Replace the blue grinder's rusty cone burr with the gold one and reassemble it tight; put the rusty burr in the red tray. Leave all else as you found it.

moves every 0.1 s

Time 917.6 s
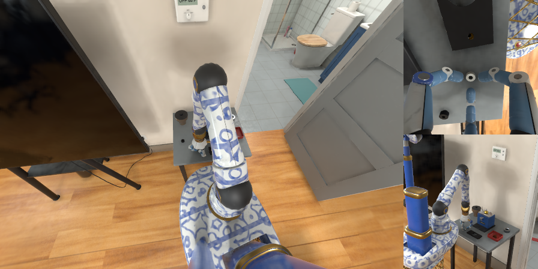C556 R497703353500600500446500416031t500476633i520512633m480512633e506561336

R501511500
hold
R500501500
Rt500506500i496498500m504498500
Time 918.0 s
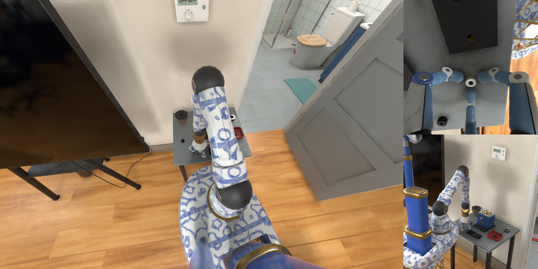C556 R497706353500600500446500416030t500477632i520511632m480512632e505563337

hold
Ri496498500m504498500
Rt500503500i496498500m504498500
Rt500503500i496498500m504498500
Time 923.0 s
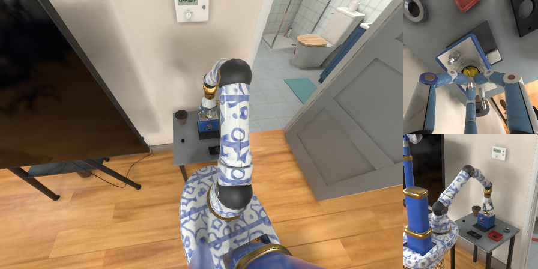C556 R511667402499600501420500439014t500485631i513507631m487507631e523557336

Rt500499500i501500500m499500500
Rt500499500i501501500m499501500
Rt500498500i502501500m498501500
Rt500497500i502501500m498501500
Rt500494500i505503500m495503500
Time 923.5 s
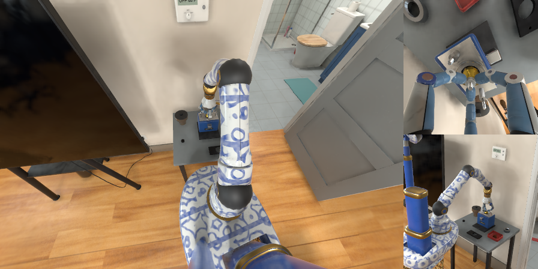C556 R511667402499600500420500439019t500482631i515508631m484509632e523557336

Rt500494501i505503501
Ri504503501m496502501
hold
Rm499501501
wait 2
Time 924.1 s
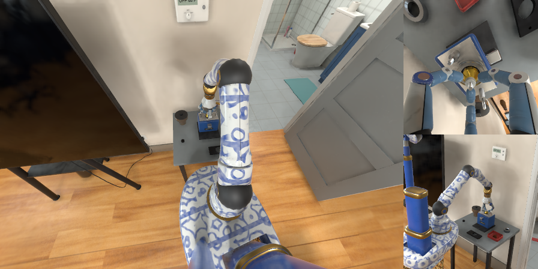C556 R511667402499600500420500439030t500476632i520511632m480512632e523557336

R500496500
R500491500
R500487500
R500486500
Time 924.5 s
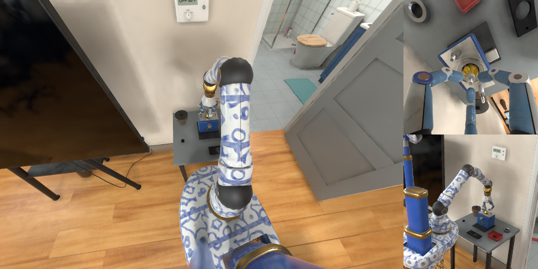C556 R511663402499600501420500439030t500476632i520511632m480512633e523556335

R500487500
R500486500
R500482500
R500480500
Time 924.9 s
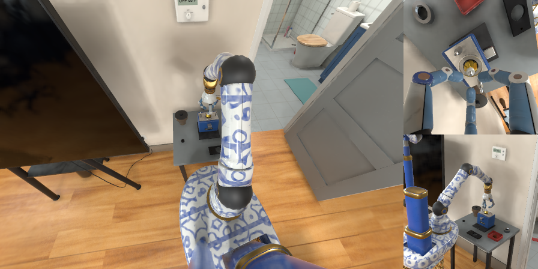C556 R511656402499600501420500439030t500476632i520511632m480512633e523554332

R500482500
R500486500
R500492500
hold
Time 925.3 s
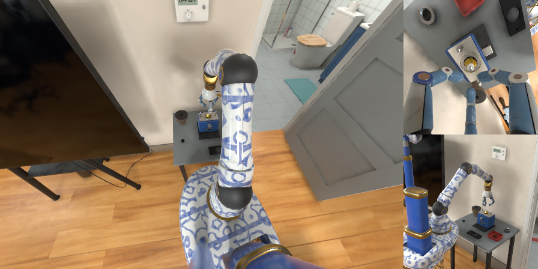C556 R511651402499600501420500439030t500476632i520511632m480512633e524552330

R500500500
hold
Ri501501501
Rt500493506i507504506m493504506
Rt500475515i522513515m478512515
Rt500458515i536521515m463521515
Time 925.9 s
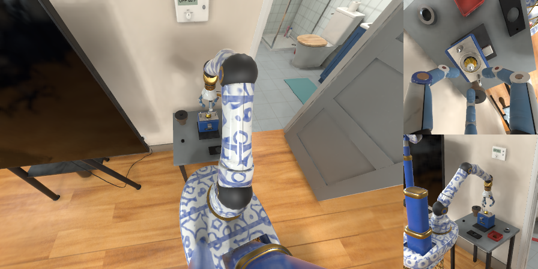C556 R511651402499600500420500439060t500461644i533519643m467519643e524552330

Rt500452508i542524508m458524508
Rt500466500i531518500m469518500
Rt500481497i518510497m483510497
Ri507504498
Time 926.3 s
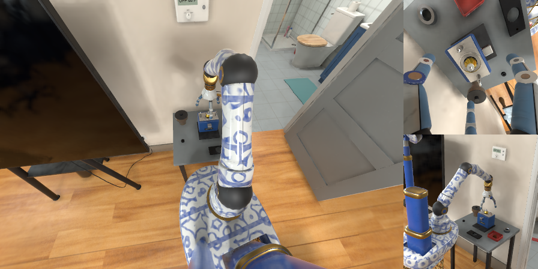C556 R511651402499600500420500439142t500419647i570540647m431540647e524552330

hold
hold
R496494497500499500500t500506500i498499500m502499500
R491489494500498500500t500514500i492496500m507496500
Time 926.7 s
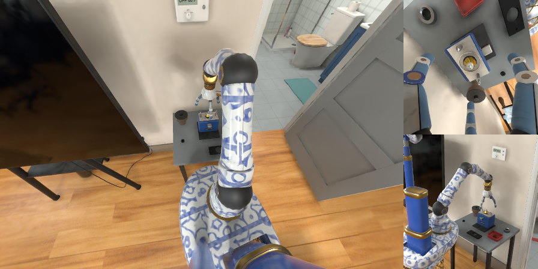C556 R510650401499600501421500439142t500421647i570540647m431540647e523551329

R483491489500496499500t500513500i490494500m510494500
R476498484499495499500t500510500i490494500m510494500
R473502481499495500500t500506500i491494500m510494500
R473504481500496500500t500504500i490494500m510494500
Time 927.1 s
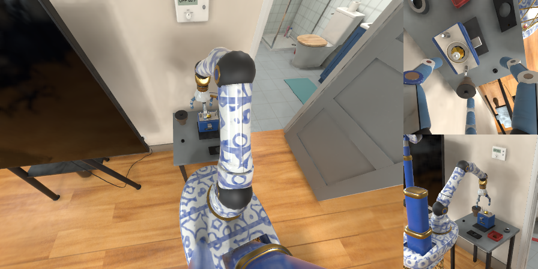C556 R500649395500600500425500434115t500435647i557533647m444532647e520548326

R472505482500496500500t500504500i490495500m510494500
R471506482500496500500t500505500i490495500m510494500e486496493
R473508481499496500500t500507500i490495500m510494500
R474510481499496500500t500508500i490494500m510494500
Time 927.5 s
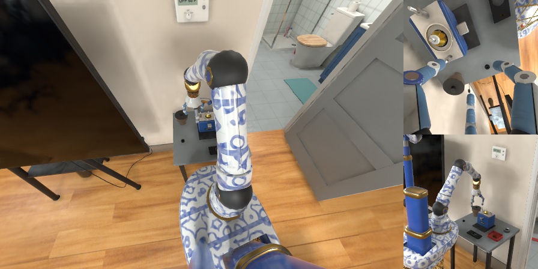C556 R488652387500600500429500429092t500441647i545526647m456525647e515547323

R476514484500496501500t500508500i490494500m510494500
R477518485500496501500t500508500i490494500m510494500
R480523486500496500500t500508500i490494500m511494500
R482525488500496500500t500509500i489494500m511494500
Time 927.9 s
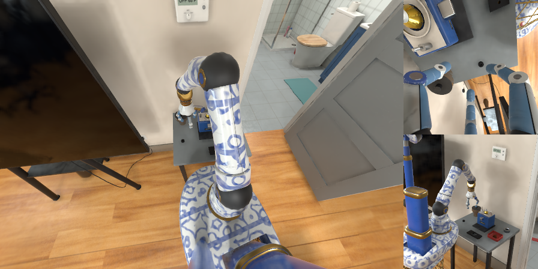C556 R479661381500600500433500425067t500451647i534520647m468519647e511548323

R484527489500495500500t500512500i489493500m511494500
R486528490500495500500t500512500i494496500m505497500
R487530491500496500500t500512500i495497500m505497500
R488530492500496501500t500512500i497498500
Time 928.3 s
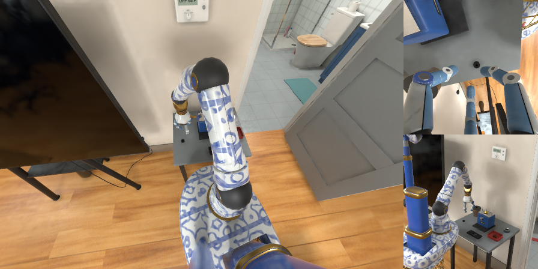C556 R473672377501600500438500422047t500464647i526515647m475514647e506553328

R488530492500496501500t500502500i495497499m505497499
R489530492500496500500t500504498i491495497m508495497
R489531492500496500500t500504500i499500500m500501500
R491530494501496500500t500505499i498499499m502499499
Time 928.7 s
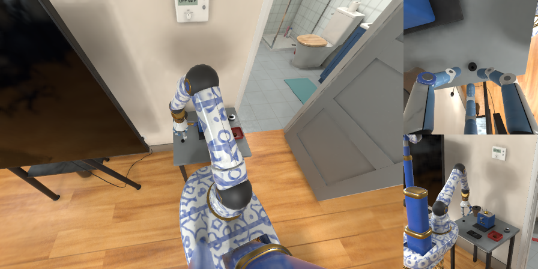C556 R468686373500600499443500418033t500472646i520512646m480511646e501559332

R494525496501497500500t500499501i504502501m496503501
R497517498500498500500t500499500i502501500m498501500
R499509499500499501500t500501501i503502501m497501501
hold
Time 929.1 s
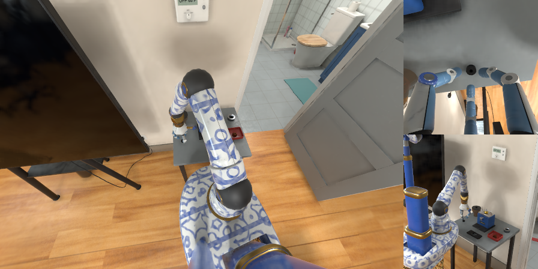C556 R467693373500600499446500416036t500472646i522513646m478513646e498564335

R500501499
hold
hold
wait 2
R500506500
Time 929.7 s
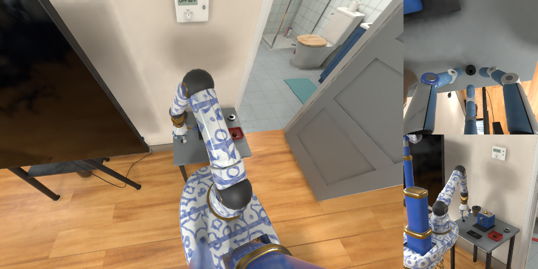C556 R467693372500600500446500416036t500474647i523513647m477513647e498564335

R500513500
R500517501500499500500
R500517500
R500513500
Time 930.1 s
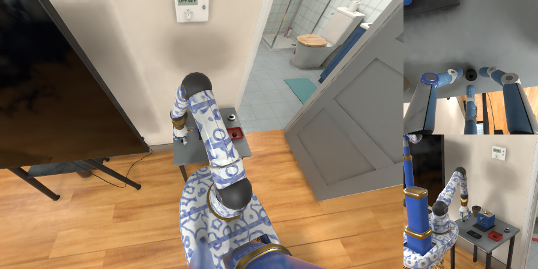C556 R467700372500600499446499416036t500474647i523513647m477513647e496569338

R500509500
R501505500
hold
hold
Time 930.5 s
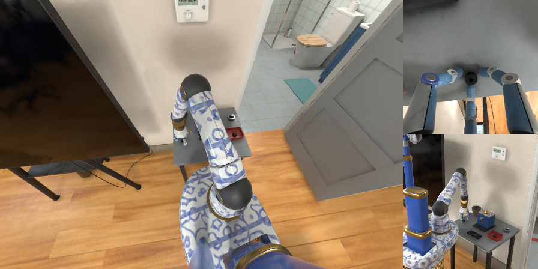C556 R467702373500600500446500416036t500474647i523514647m477513647e495570339

Rt500503500i498498500m502499500
Rt500505500i496497500m504498500
hold
Rt500506500i496497500m504498500
Rt500505500i496498500m504498500
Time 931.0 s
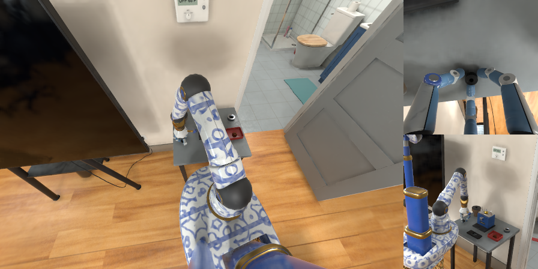C556 R467702373500600500446500416028t500478647i519511647m481511647e495570339

Rt500506500i496498500m504498500
Rt500506500i496498500m504498500
Rt500506500i495497500m505497500
Rt500503498i496498498m504498498
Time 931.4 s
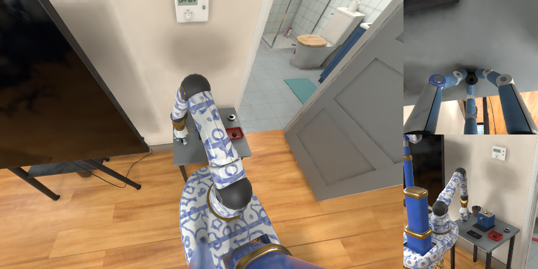C556 R467702373500600500446500416020t500483648i516509648m483510648e495570339

Rt500506496i491495495m509495495
Rt500510494i486492492m514492492
Rt500511495
R500501500
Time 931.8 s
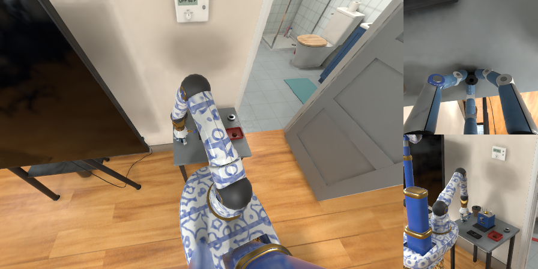C556 R467702373500600500446500416018t500484646i516509646m484508646e495570339

Rm513494493
hold
hold
R500493500
R500483500
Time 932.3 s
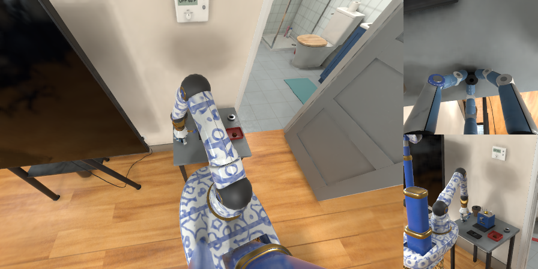C556 R467701372500600500446500416018t500484646i516509646m485509646e496570338

R502468501500497500500e507478487
R505457503500495500500
R510450507500494500500
R515448510500494500500
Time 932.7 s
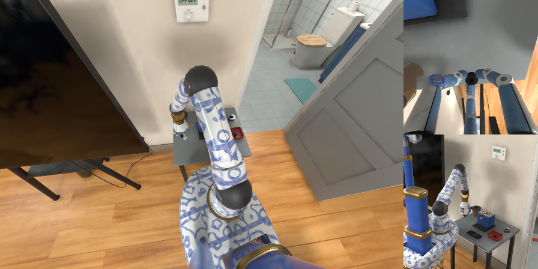C556 R469684374500600500451500413018t500484646i516509646m485509646e501559332

R519448512499493499500
R520449514499493499500
R524451517499493500500
R529455520500493500500
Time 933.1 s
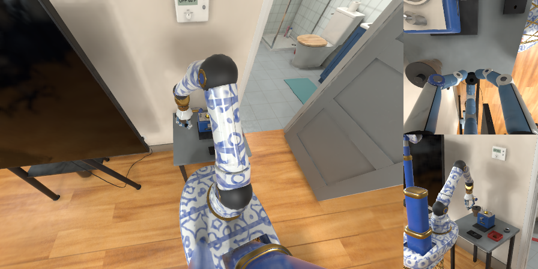C556 R478663380500600500460500408018t500484646i516509646m485509646e512549326

R535465524500493500500
R540475528499493500500
R544486530499493500500
R546494531500493499500
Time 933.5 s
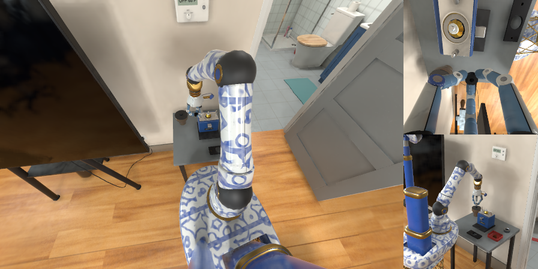C556 R491652389500600500469500405018t500484646i516509646m485509646e521548326

R544499530500494499500i486492492m513495494
R539503527500494500500
R526507518500495500500
R513510509501497500500
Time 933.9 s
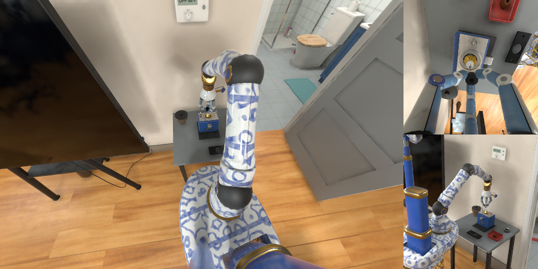C556 R509653402500600499478499402018t500484646i516509646m485509646e528553332

R504508503
hold
hold
R500500500
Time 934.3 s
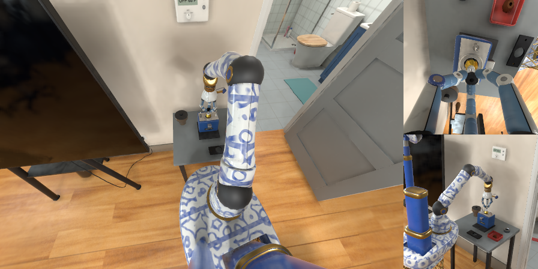C556 R511655403500600500479500402018t500484646i516509646m485509646e529554332

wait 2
R500499500
hold
R500499500500499500500
R500500500
Rt500509496i485493493m512494494
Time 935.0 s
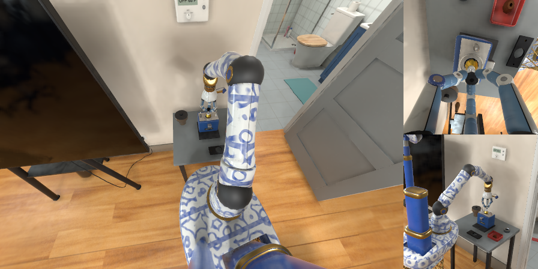C556 R511655403500600500480500402018t500484646i516509646m485509646e529554333

hold
R500502500
R500505500
R500507500499501500500
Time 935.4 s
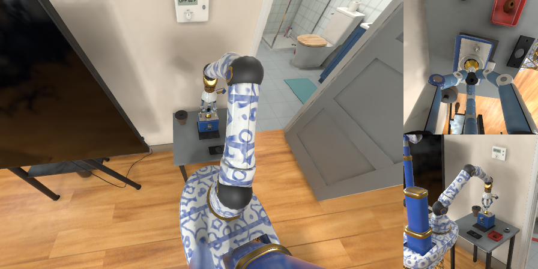C556 R511656403500600500480500402018t500484646i516509646m485509646e529554333

R500506500
R500505500
R500505500
R500505500
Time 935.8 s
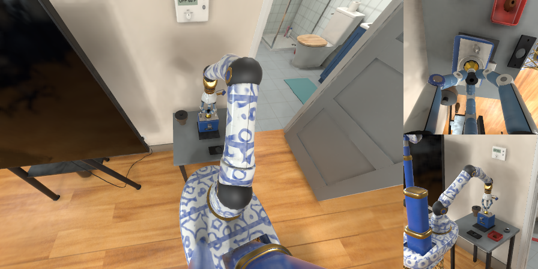C556 R511659403500600499479499402018t500484646i516509646m485509646e529556334

R500505500i485492492
hold
hold
hold
R500500500500523500500
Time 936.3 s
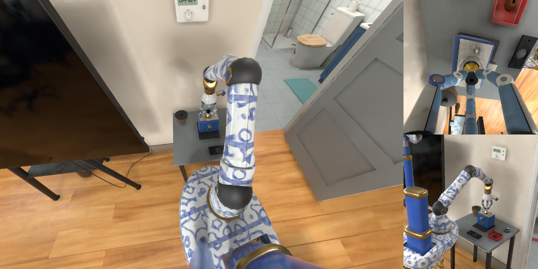C556 R511660403500600499479499402018t500484646i516509646m485509646e529556335

R500500500500546500500
R500500500500556499500e482497497
R500500500500557499500
R499500500500557500500
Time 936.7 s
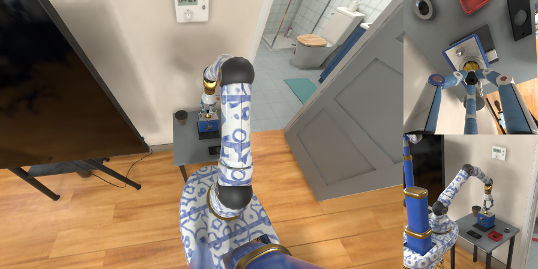C556 R511660403500600499419500442018t500484646i516508646m485509646e523555334

R499500500501557500500
R499500500500557499500
R499500500500557499500i484494492
R499500501500557500500
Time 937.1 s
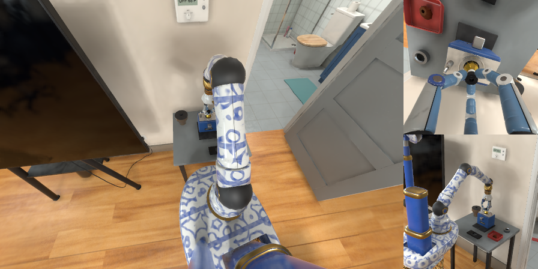C556 R511660403500600499402500521018t500484646i516508646m485509646e517555333

R499500501501557500500
R499500501501557500500
R499500501500557500500
R499500501500557500500e481504499
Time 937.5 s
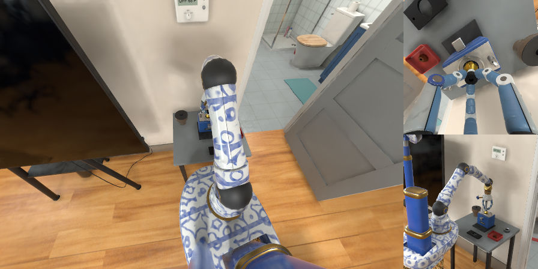C556 R511660403500600500450500587018t500483647i516508646m485508646e511556333

R499500501500557499500
R499500501500557499500
R500500501501557500500
R500500501501557500500
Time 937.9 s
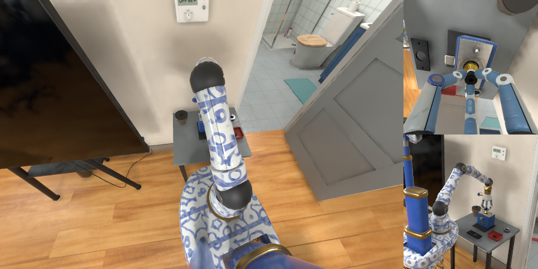C556 R511660402500600499530501595018t500483647i515508646m485508646e504557332

R500500501500557500500
R500500501500557499500
R500500501500557499500
R500500501500557499500
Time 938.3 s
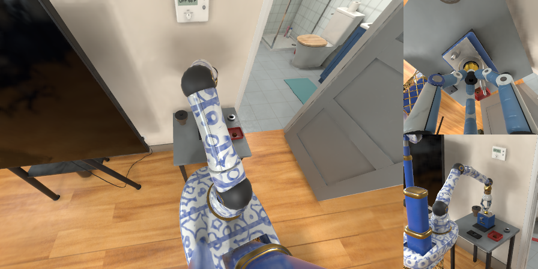C556 R511660402500600499591500541018t500483647i515508646m484508646e498560332

R501500501500557499500
R501500500501557499500e482510499
R501500500501557500500
R501500500500557500500
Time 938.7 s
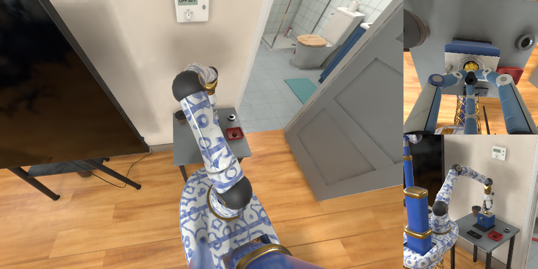C556 R511660403500600500596500471018t500483647i515508646m484508646e491563331

R501500500500558500500
R501500500500557499500
R501500499500557499500t501508496i489495494m509496496
R500500499499557499500t500503499i496498498m503499499
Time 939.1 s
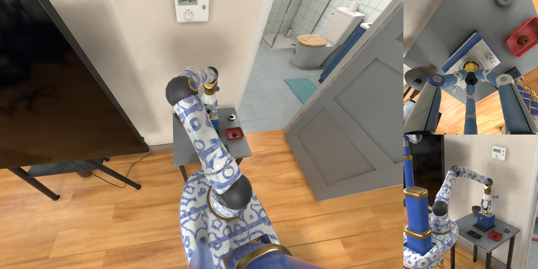C556 R511660403500600500532500405018t500484646i515509646m484509646e485568331

R500500499499553500500t500499500i501500500m499500500e486514501
R500500499500534500500t500499500i501501500m499501500
Rt500498500i501502500m498501500
Rt500498500i501502500m498501500
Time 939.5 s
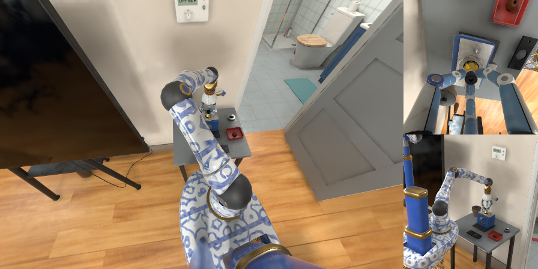C556 R511660402500600500482500402023t500481647i518509646m483509646e481571331

Rt500494499i504503500m495503500
Rt500492499i505503500m495503500
R500500500500495500500t500494500m496503500
R500500500500475500500t500498500
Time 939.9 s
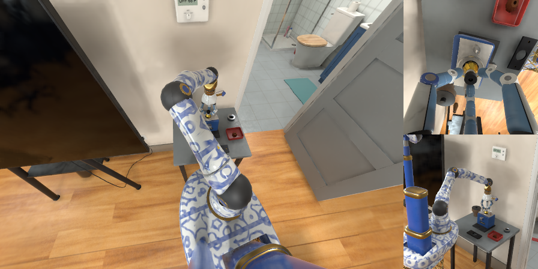C556 R511660402500600500485500401035t500473646i521512646m478512646e481571331

R501499500500454500500
R500499500500444500500
R500500500500443500500
R500500500500443501500
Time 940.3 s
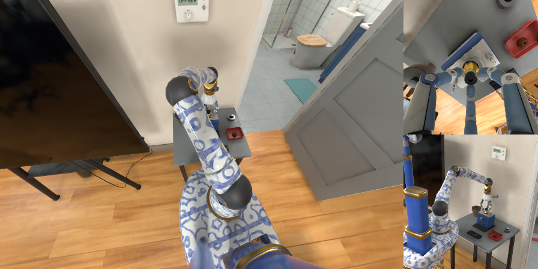C556 R511660402500600500546500411036t500474646i522513646m477513646e486567331

R500499500500444501500e513491500
R500499500500443500500
R500499500500443500500
R500499500500443501500
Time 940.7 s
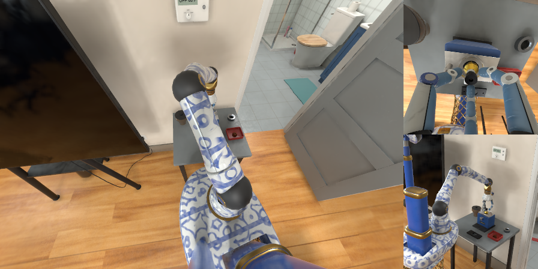C556 R511660402500600500599500484036t500474646i522513646m477513646e493562331

R500500500500443501500
R500500500500443500500
R500500500500443500500
R500499500500443500500
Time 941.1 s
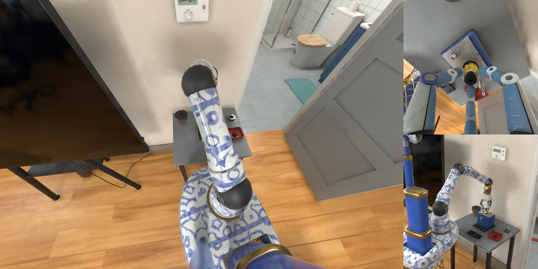C556 R511660402500600500578500563036t500474646i522513646m477513646e499559331

R501500500500443500500
R500500500499443501500e513496502
R500500500499443501500
R500500500500443500500
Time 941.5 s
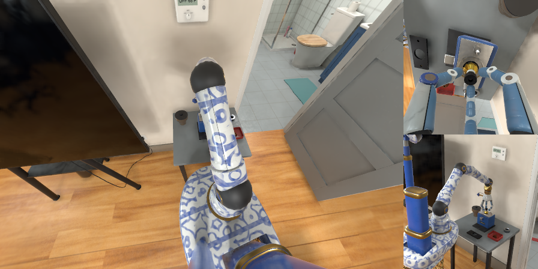C556 R511660402500600499505501600036t500474646i522513646m477513646e505557332

R500499500500444500500
R500499500500444500500
R500500500499443501500
R500500500499443501500
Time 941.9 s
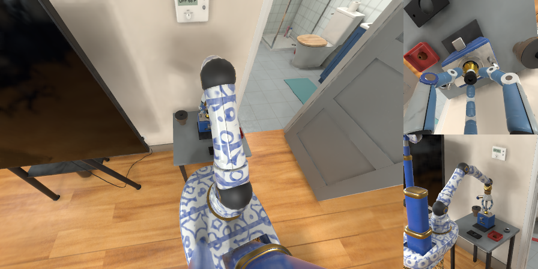C556 R511660402500600499430500571036t500474646i522513646m477513646e512555333

R500499500500443500500
R500499500500443500500
R500500500500443500500
R501500500500443501500
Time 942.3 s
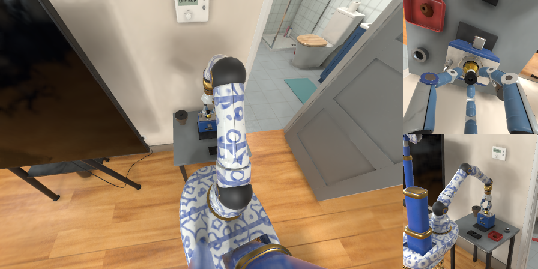C556 R511660403500600499400500496036t500474646i522513646m477513646e519555333

R500499500500443501500t500503500i498499500m502499500
R500499500500444500500t500508500i493496500m507496500e511501501
R500500500500449500500t500503500i499499500m501499500
R500500500500468500500t500504499i494497498m506496498
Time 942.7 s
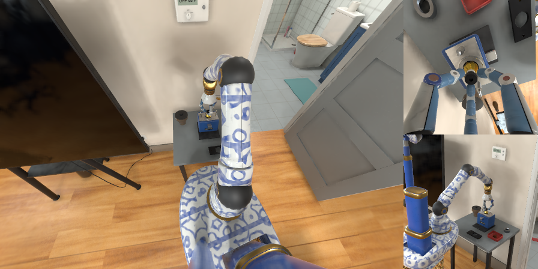C556 R511660403500600500434500425027t500479646i519511646m481511647e524555334

Rt500502500i498499500m502499500
Rt500504500i497498500m503498500
Ri502501501m498501501
Rt500504500
